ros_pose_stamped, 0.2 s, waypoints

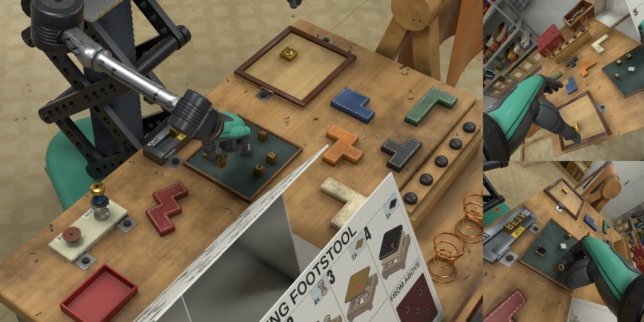R 583 -351 66, 1 0 -100, 3 100 0, 4, tips 15 34 124, 16 61 125, 7 44 68, -9 40 60, -21 40 55. L 495 -47 240, 0 0 -100, -100 0 0, 96, tips 15 12 123, 21 -106 124, 4 -106 125, -13 -107 122, -28 -104 102. Camera 1206 -1244 1175, -38 59 -72, 83 56 2
right_pose: {position: {x: 0.5825, y: -0.3506, z: 0.0663}, orientation: {x: 0.017, y: 1.000, z: -0.002, w: 0.003}}
right_gripper: {position: 0.0036}
right_thumb: {thumb_x: 0.0152, thumb_y: 0.0337, thumb_z: 0.1237}
right_index: {index_x: 0.0156, index_y: 0.0606, index_z: 0.1248}
right_middle: {middle_x: 0.0068, middle_y: 0.0440, middle_z: 0.0681}
right_ring: {ring_x: -0.0095, ring_y: 0.0403, ring_z: 0.0604}
right_little: {little_x: -0.0208, little_y: 0.0396, little_z: 0.0547}
left_pose: {position: {x: 0.4951, y: -0.0474, z: 0.2396}, orientation: {x: 0.707, y: -0.707, z: -0.001, w: 0.000}}
left_gripper: {position: 0.0960}
left_thumb: {thumb_x: 0.0151, thumb_y: 0.0120, thumb_z: 0.1231}
left_index: {index_x: 0.0211, index_y: -0.1057, index_z: 0.1242}
left_middle: {middle_x: 0.0040, middle_y: -0.1062, middle_z: 0.1253}
left_ring: {ring_x: -0.0125, ring_y: -0.1069, ring_z: 0.1216}
left_little: {little_x: -0.0281, little_y: -0.1044, little_z: 0.1022}

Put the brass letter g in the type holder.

right_pose: {position: {x: 0.5196, y: -0.3445, z: 0.0788}, orientation: {x: -0.324, y: 0.946, z: 0.000, w: 0.001}}
right_gripper: {position: 0.0000}
right_thumb: {thumb_x: 0.0161, thumb_y: 0.0453, thumb_z: 0.1197}
right_index: {index_x: 0.0176, index_y: 0.0476, index_z: 0.1208}
right_middle: {middle_x: 0.0068, middle_y: 0.0441, middle_z: 0.0639}
right_ring: {ring_x: -0.0099, ring_y: 0.0414, ring_z: 0.0567}
right_little: {little_x: -0.0209, little_y: 0.0406, little_z: 0.0524}
left_pose: {position: {x: 0.4949, y: -0.0473, z: 0.2395}, orientation: {x: 0.707, y: -0.707, z: 0.000, w: 0.000}}
